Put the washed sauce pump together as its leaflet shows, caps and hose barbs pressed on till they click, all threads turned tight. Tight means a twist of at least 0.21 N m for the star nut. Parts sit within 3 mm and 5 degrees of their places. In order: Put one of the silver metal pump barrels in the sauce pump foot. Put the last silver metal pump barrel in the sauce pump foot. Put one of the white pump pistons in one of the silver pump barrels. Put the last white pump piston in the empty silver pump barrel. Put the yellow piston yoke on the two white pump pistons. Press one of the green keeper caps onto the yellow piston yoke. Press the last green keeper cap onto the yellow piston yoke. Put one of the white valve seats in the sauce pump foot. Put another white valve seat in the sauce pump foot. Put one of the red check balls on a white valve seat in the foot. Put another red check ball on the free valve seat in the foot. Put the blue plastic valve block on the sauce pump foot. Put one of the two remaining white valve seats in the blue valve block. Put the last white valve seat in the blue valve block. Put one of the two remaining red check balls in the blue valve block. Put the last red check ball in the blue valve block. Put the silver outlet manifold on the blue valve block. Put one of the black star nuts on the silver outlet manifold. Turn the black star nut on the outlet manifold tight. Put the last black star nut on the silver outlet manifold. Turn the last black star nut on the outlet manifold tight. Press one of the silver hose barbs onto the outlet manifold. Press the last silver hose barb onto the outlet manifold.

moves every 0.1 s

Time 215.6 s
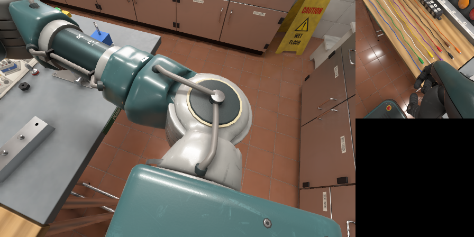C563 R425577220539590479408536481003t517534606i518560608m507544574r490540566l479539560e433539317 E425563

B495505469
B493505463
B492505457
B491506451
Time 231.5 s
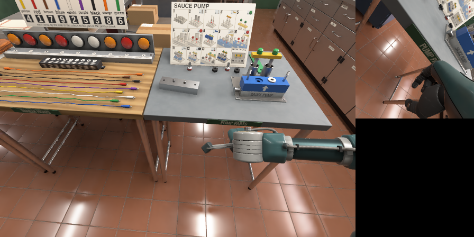C549 R552634331525597498506500600014t515527624i516567625m506544574r490540566l478539560e613560281 E494549

R499508499e500509499
R499513499e500514499
R499516499e501518499
R499520499e501522499
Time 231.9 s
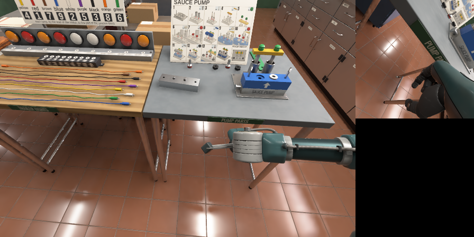C549 R552634331525597498506500600014t515527624i516567625m506544574r490540566l478539560e613559281 E494549

R500524499e501525499
R500527499e500527499
R499531499e500528500
R499529499e499527500
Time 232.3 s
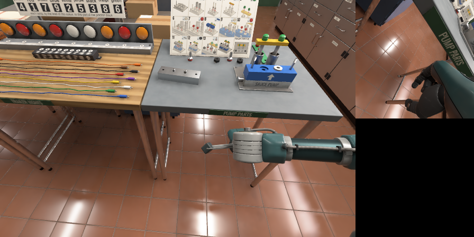C549 R552635331526597498506500600014t515527624i516567625m506544574r490540566l478539560e613560281 E494549

R499525499e500525499
R499522499e501523499
R499522499e501524499
R499523499e501524499
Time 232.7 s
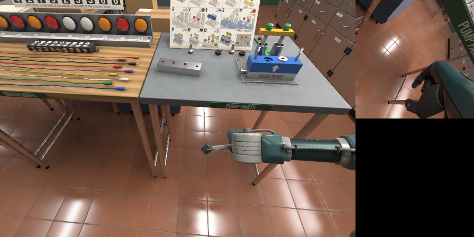C549 R552635331525597498506500600014t515527624i516567625m506544574r490540566l478539560e613561281 E494549

R500525499e500525499
R500524499e501524499
R500523499e501525499
R499523499e500525499
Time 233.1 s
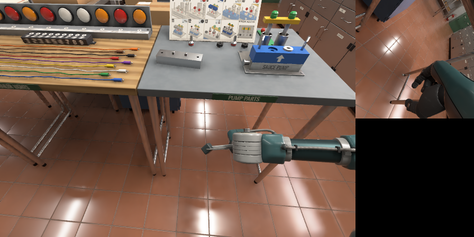C549 R552635331525597498506500600014t515527624i516567625m506544574r490540566l478539560e613560281 E494549

R499524499e500525499
R499524499e500524500
R499523500e500524499
R499520500e500522499
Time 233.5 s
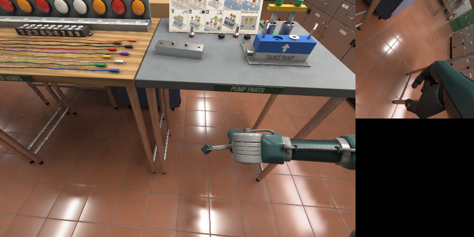C549 R552635331525597498506500600014t515527624i516567625m506544574r490540566l478539560e613560281 E494549

R500520499e501521499
R500522499e501523499
R500525499e500525499
R499525499e500526500
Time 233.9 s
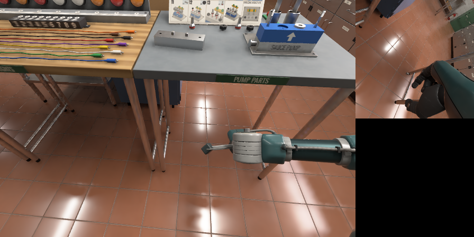C549 R552635331525597498506500600014t515527624i516567625m506544574r490540566l478539560e613560281 E494549

R499523499e500525500
R499523499e500525499
R500524500e500525499
R500525499e500525499
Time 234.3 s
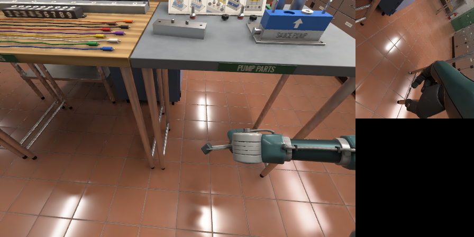C549 R552635331525597498506500600014t515527624i516567625m506544574r490540566l478539560e613561281 E494549

R500522499e500524499
R499519499e501523498
R499515500e501520498
R500510500e500514498
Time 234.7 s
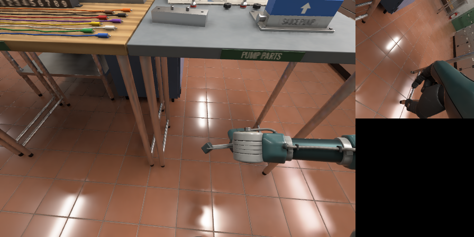C549 R552634331525597498506500600014t515527624i516567625m506544574r490540566l478539560e613559281 E494549

R500505500
hold
hold
hold
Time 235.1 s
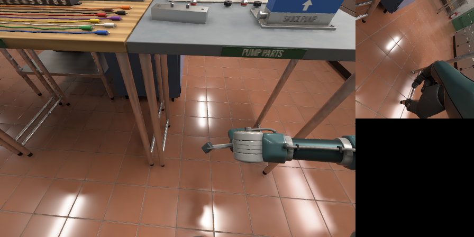C549 R552634331525597498506500600014t515527624i516567625m506544574r490540566l478539560e613560281 E494549

hold
R499502499e500502500
R499505499e500505500
R499509499e500511499
R500513500e500515499
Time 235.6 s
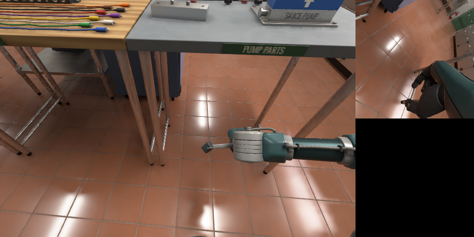C549 R552634331525597498506500600014t515527624i516567625m506544574r490540566l478539560e613559281 E494549

R500518500e500519499
R500521500e500522500
R500524499e500524500
R499528499e499526501
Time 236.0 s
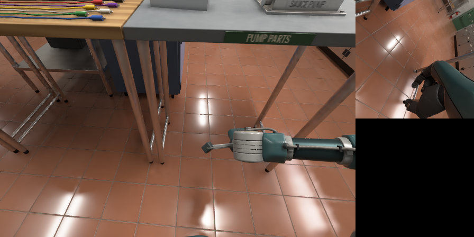C549 R552634331526597498506500600014t515527624i516567625m506544574r490540566l478539560e613559281 E494549

R499529499e499527501
R499527499e500526500
R500524499e500525499
R500524499e500525499
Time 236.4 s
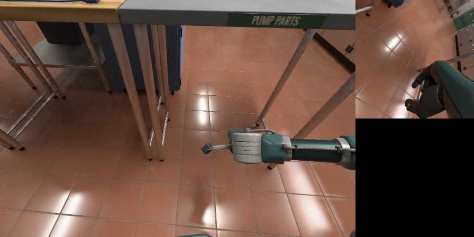C549 R552635331525597498506500600014t515527624i516567625m506544574r490540566l478539560e613560281 E494549

R500524500e500525499
R500524500e500525500
R499523500e500524500
R499523499e500525500
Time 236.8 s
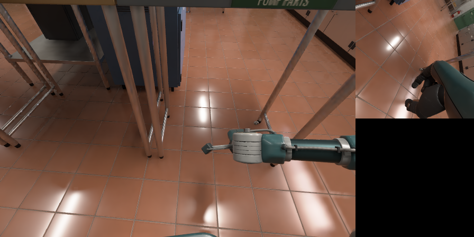C549 R552635331525597498506500600014t515527624i516567625m506544574r490540566l478539560e613560281 E494549

R500524499e500525500
R500524499e500525499
R500524500e500525500
R500524500e500525500
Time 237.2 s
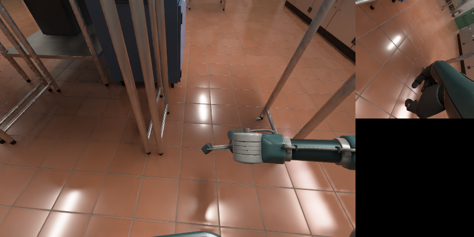C549 R552635331525597498506500600014t515527624i516567625m506544574r490540566l478539560e613560281 E494549

R500524500e500525500
R499523499e500525500
R499523499e500525499
R500521499e500522500
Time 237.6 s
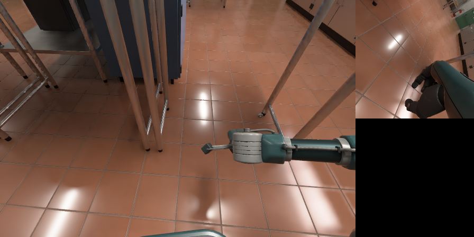C549 R552635331525597498506500600014t515527624i516567625m506544574r490540566l478539560e613560281 E494549

R500522500e500522500
R500522500e500524500
R500525500e500526500
R500524499e500525500
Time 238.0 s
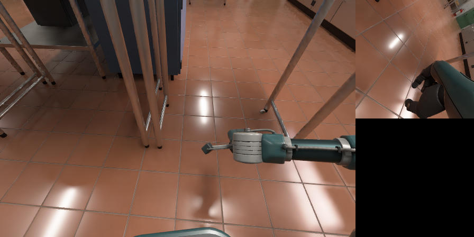C549 R552635331526597498506500600014t515527624i516567625m506544574r490540566l478539560e613561281 E494549

R500524500e500525500
R500523500e500525500
R500522500e500525499
R500519499e501523499
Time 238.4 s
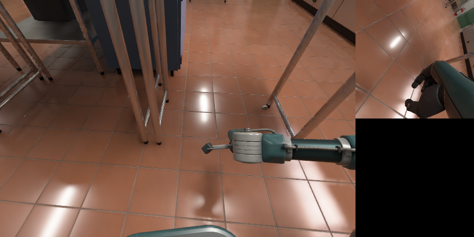C549 R552635331526597498506500600014t515527624i516567625m506544574r490540566l478539560e613560281 E494549

R500514499e500519498
R500509500e500512499
R499505500e499505501
R499502500e499504500
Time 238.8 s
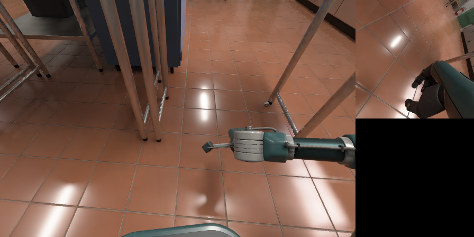C549 R552633331525597498506500600014t515527624i516567625m506544574r490540566l478539560e614559281 E494549

Re500502499
hold
hold
hold
E491495
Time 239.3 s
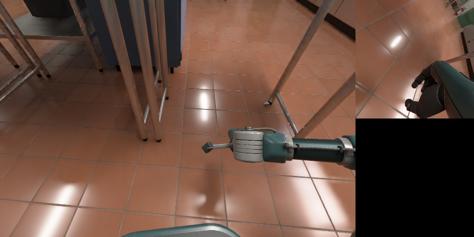C549 R552634331525597498506500600014t515527624i516567625m506544574r490540566l478539560e614560281 E494549

E468482
E440466
E422456
E427458
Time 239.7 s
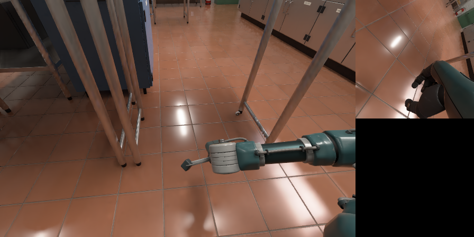C541 R529636339525597504484500599014t515527624i516567625m506544574r490540566l478539560e600562304 E481541

E451472
hold
hold
hold
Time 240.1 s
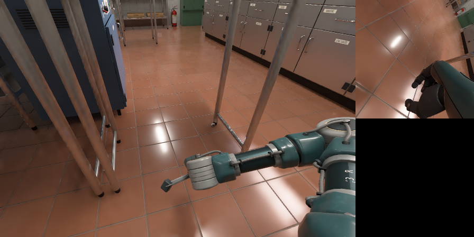C537 R515637341524597507472500596014t515527624i516567625m506544574r490540566l478539560e590563315 E474537

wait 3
B501500500
B508500500
B519500500
B533500501
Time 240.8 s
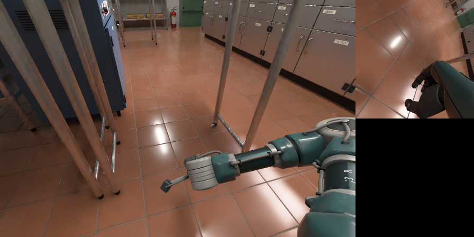C537 R515637342524597507471500596014t515527624i516567625m506544574r490540566l478539560e590563315 E474537

B544500502
B554501502
B561501501
B567501501
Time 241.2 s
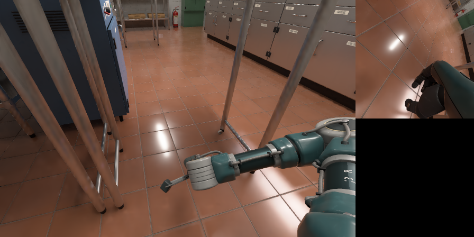C537 R515637341524597507471500596014t515527624i516567625m506544574r490540566l478539560e590563315 E474537

B570500501
B571500502
B569500502
B564501502
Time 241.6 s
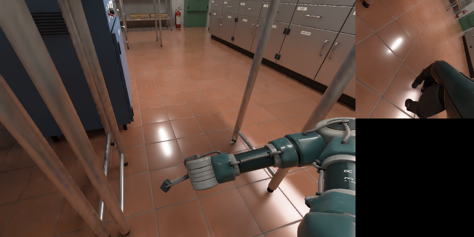C537 R515637341524597507471500596014t515527624i516567625m506544574r490540566l478539560e590563315 E474537

B558501501
B549500501
B539500500
B528500500
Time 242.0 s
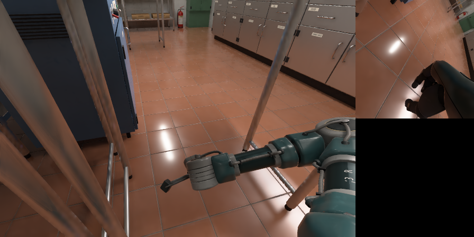C537 R515637341524597507472500596014t515527624i516567625m506544574r490540566l478539560e591563315 E474537

B515500500
hold
hold
hold
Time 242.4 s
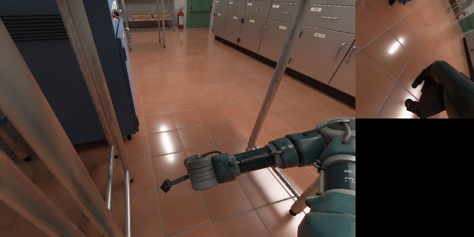C537 R515637341524597507472500596014t515527624i516567625m506544574r490540566l478539560e590563315 E474537

hold
hold
hold
R506502506501500498500
R513506513501500496500
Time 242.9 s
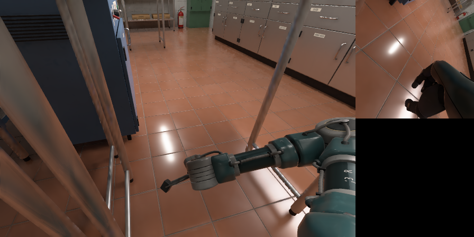C537 R516637342525596508471500596014t515527624i516567625m506544574r490540566l478539560e591563315 E474537

R522511521502500495500
R527513526502500493500
R531514529503501492500
R531515530503501492500
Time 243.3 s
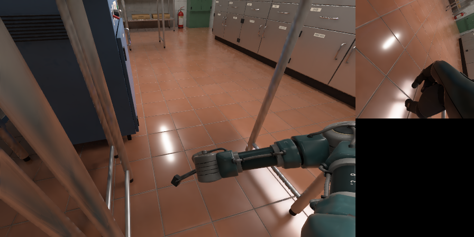C537 R525642351533594509472500596014t515527624i516567625m506544574r490540566l478539560e594564312 E474537

R532515530503500492500
R531515531503500492500e501500499
R531515531503500492500e499499501
R531515531503500492500
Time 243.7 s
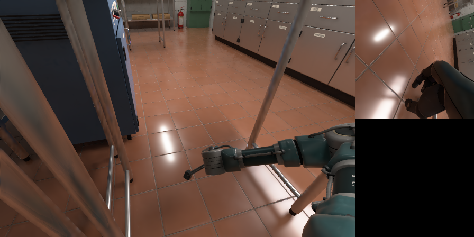C537 R540649365544589513472500596014t515527624i516567625m506544574r490540566l478539560e594564311 E474537

R532515530503500491500
R532516530503501491500
R531515530503501492500
R531515530503500492500
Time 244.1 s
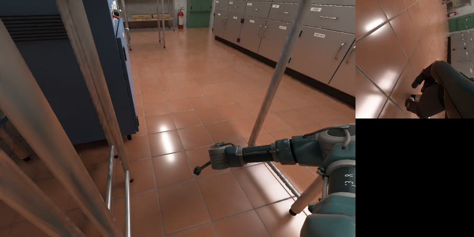C537 R553655377555582515473500596014t515527624i516567625m506544574r490540566l478539560e593566313 E474537

R532515530503500492500e490506508
R532516530503500492500e488505510
R531515531503500492500e486508510
R530515530503500492500e486512509
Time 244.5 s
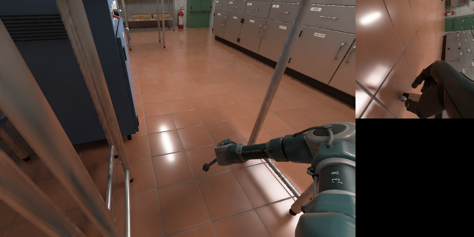C537 R565661388563576518473500596014t515527624i516567625m506544574r490540566l478539560e588568316 E474537

R528513526502500492500e485512510
R524512522502500494500
R518507517502500495500
R512505511
